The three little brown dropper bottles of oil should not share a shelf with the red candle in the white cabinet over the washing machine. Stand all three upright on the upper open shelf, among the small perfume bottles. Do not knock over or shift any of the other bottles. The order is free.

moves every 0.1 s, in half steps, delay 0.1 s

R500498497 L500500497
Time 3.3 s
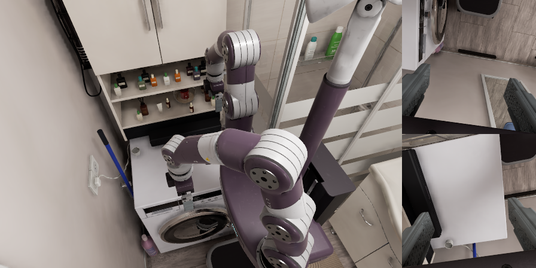C549 R513684453500600499525499403094e528587398 L483683343499600500525500403094e534590311

R500500497
R500506497e500508500 L501506496e500508500
R503514497e501516499 L503514497e501516499
R503520497e500524497 L503522497e501524499
R500526497e501530499 L500528497e500530500
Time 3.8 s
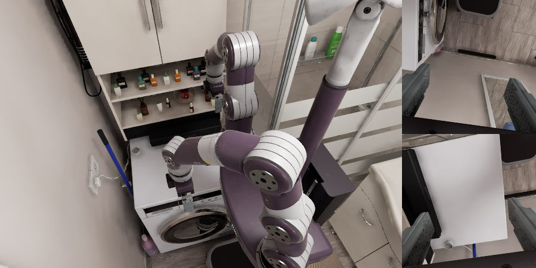C549 R513686453500600499525499403094e528589398 L483685343499600499525500403094e534592311

R500534497e500538500 L500536497e500538500
R500542497e500542500 L500542497e500542500
R500548497e500544503 L500548497e499544501
R500550497e499544504 L500552497e497544503
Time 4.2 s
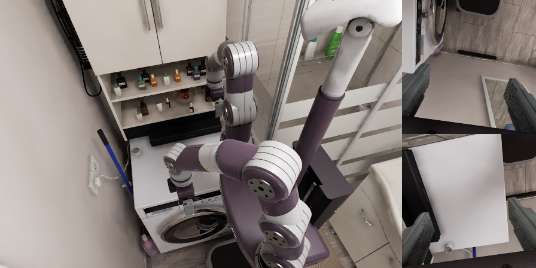C549 R513694453500600499525499403094e528596398 L483693343499600499525500403094e533599311

R500548497e499544504 L503550497e499544501
R501544496e499542501 L501544499e500542500
R503540497e500542500 L500542497e500542500
R503540497e500542500 L500542497e500542500
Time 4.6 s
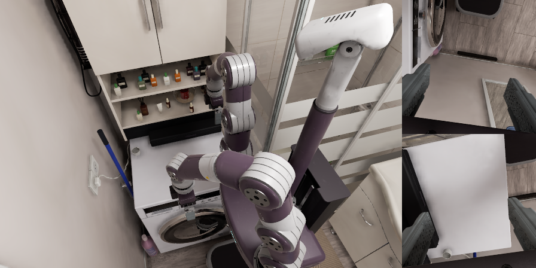C549 R512705453500600499525499403094e527606399 L483704343499600499525500403094e533609311

R500538497e500542500 L500538497e501542499
R500540497e500542500 L501538499e501542499
R501542499e500542500 L501542499e500542500
R501540499e500542500 L500542497e500542500
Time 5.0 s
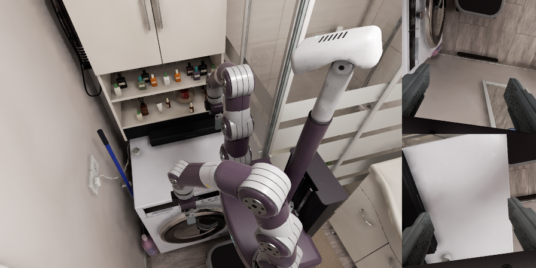C549 R513714452500600499525499403094e527615399 L483713343499600499525500403094e533618311

R500536497e500542497 L500538497e501540499
R500540497e500542500 L501540496e500542500
R500540497e500542500 L501542496e500542500
R500538497e500542500 L501540499e500542500
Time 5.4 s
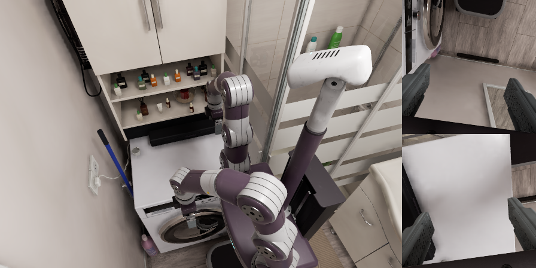C549 R513723453500600499525499403094e527624399 L483722343499600499525500403094e533627311

R501540499e500542500 L501542499e500542500
R503542497e500542500 L500540497e500542500
R500540497e501542499 L500540497e500542500
R500540497e500542500 L500540497e500542500
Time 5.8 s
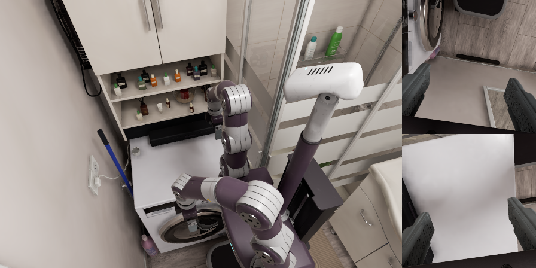C549 R513732453500600499525499403094e527633399 L483731343499600499525500403094e533636311

R500542497e500542500 L501544499e500542500
R501540499e500542500 L501540499e500542500
R501538499e500540500 L501540499e500542500
R501540499e500540500 L500542497e500542500
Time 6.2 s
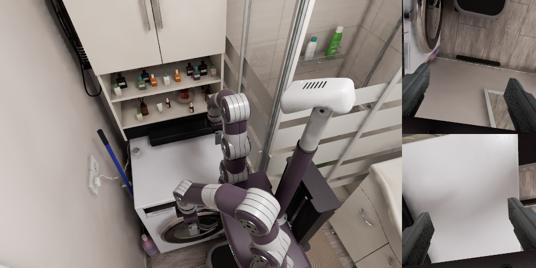C549 R513741453500600499525499403094e527642399 L484740343499600499525500403094e533645311

R500542497e500542500 L500542497e500542500
R500538497e500542497 L500538497e501542499
R500538497e500542497 L500540497e501542499
R500542497e500542500 L501542499e500542500
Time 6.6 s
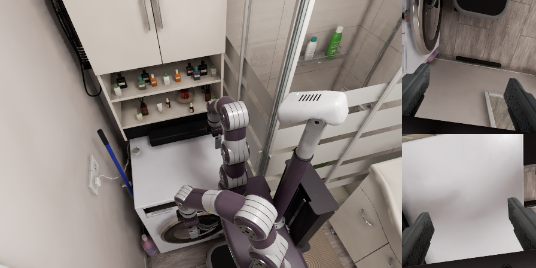C549 R513750453500600499525499403094e527651399 L483749343499600499525500403094e533654311

R501540499e500542500 L501540499e500542500
R501540499e501542499 L501540499e500542500
R500540497e501542499 L500542497e500542500
R500538497e501542499 L500542497e500542500
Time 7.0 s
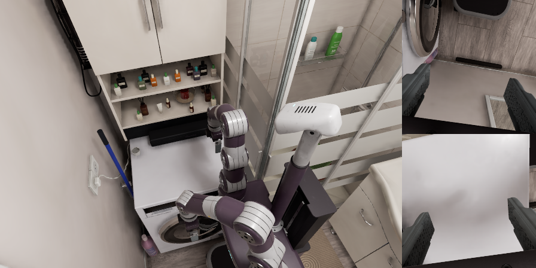C549 R513759453500600499525499403094e527661399 L483758343499600499525500403094e533664311

R501536499e500542497 L500536497e503542497
R501530499e501542493 L501530499e506540497
R501522499e501532496 L501522499e504532499
R500514497e500518497 L500516497e501518499
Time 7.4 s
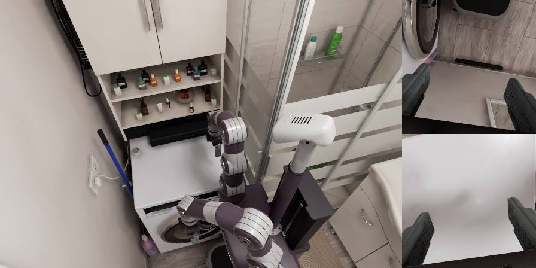C549 R513767453500600499525499403094e528670398 L483766343499600500525500403094e533673311

L500508497e500508500
hold
hold
R501500499
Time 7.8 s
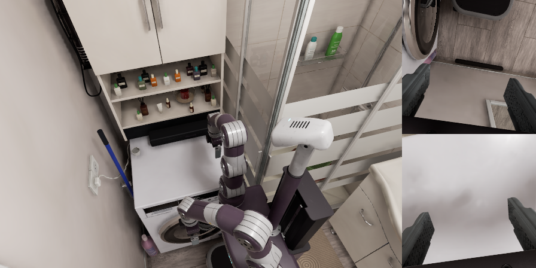C549 R513769452500600499525499403094e528672397 L483768343499600499525500403094e534675311

R501500501503498500500
R503504514506494500500
R501508535514484500500
R502510561527474499500 L501500499
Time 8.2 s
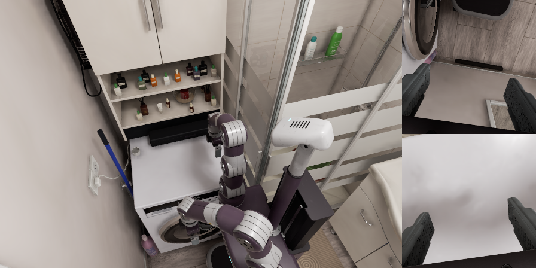C549 R513770454500600501527501404094e528672398 L483768343499600499525500403094e534675311

R503512585537464497500
R502510603544452493500
R496504617552442490500
R486496624559436486500
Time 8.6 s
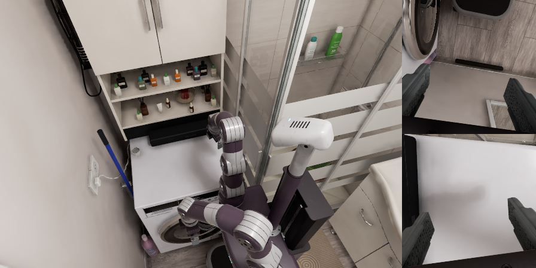C549 R513772471499597524551521417094e527673404 L483768343499600500525500403094e534675311

R479486623565432483500
R468474617569428479500
R461464605571428477500
R456456586574432474500e501528535 Le497500503
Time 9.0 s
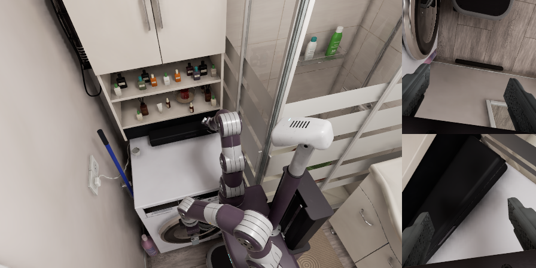C549 R507770501485575565588540475094e525676413 L483768343499600500525500403094e534675311

R452452562572438476500
R451450541569444479500
R453454524564452482500
R459460510557462486500
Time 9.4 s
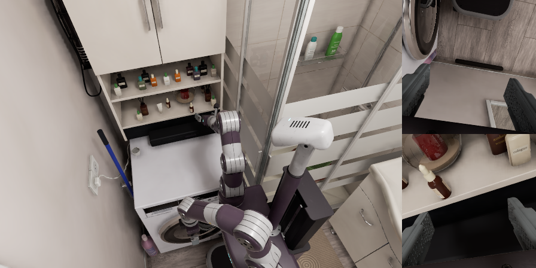C549 R496761513461542582592522532094e525682421 L483768343499600500525500403094e534675311

R467466501547470490500
R476472496537478494500
R486482494523486497500
R493490496511494500500
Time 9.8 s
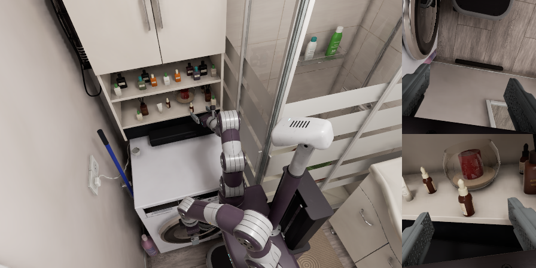C549 R490755514447519583584502554094e526686426 L484768343499600499525500403094e534675311

hold
hold
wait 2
R501498496
R501496496
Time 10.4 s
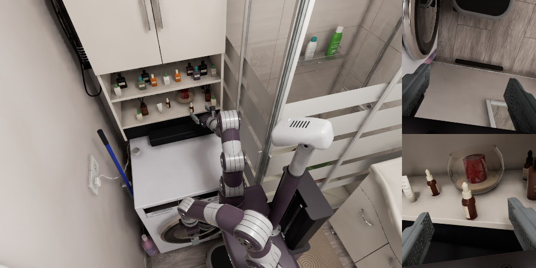C549 R489754514446517582584500555094e526687427 L484768343499600499525500403094e534675311

hold
hold
R499500499501498499460
R490504513497496497460
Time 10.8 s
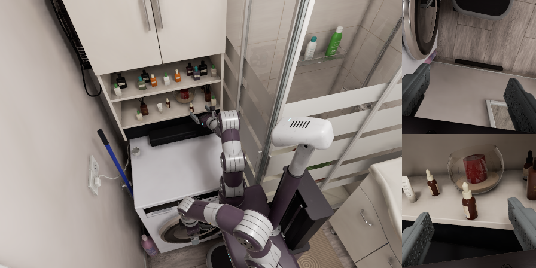C549 R490754514446517582584501555094e526686427 L484768343499600499525500403094e534675311

R480510531494494494463
R468520547
R463524554
R463524551500502500500
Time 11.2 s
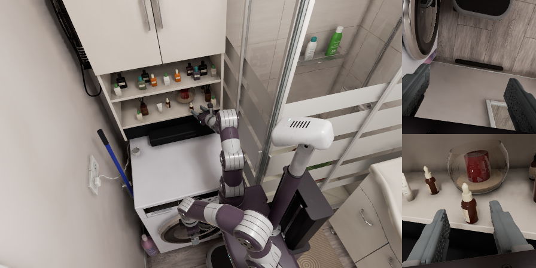C549 R485756520444520580582499558052e524689432 L484768343499600500525500403094e534675311

R468520541500504500500
R476512530
R484508518501504501500
R493502507
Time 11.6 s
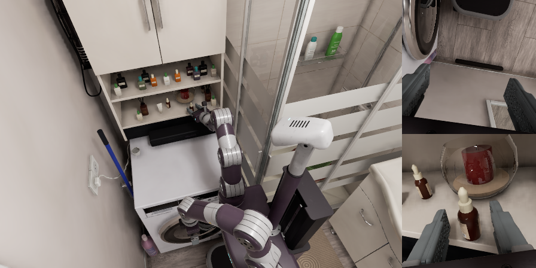C549 R478761530445521581583499556052e520695439 L483768343499600500525500403094e534675311

hold
R499498499500500500500
R501498499500500500460
R501498499500500500460
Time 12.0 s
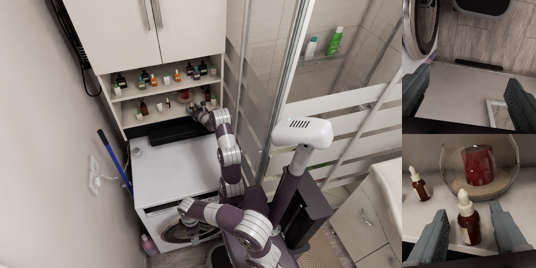C549 R477762531446520582583500555052e519696440 L484768343499600499525500403094e534675311

R501498499500500500466
hold
hold
hold
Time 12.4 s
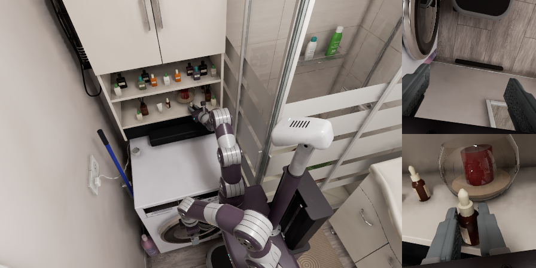C549 R477762531446520582583500555024e519696440 L484768343499600499525500403094e534675311

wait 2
R501484496
R501470493500498500500
R503460489
R504454484500496500500
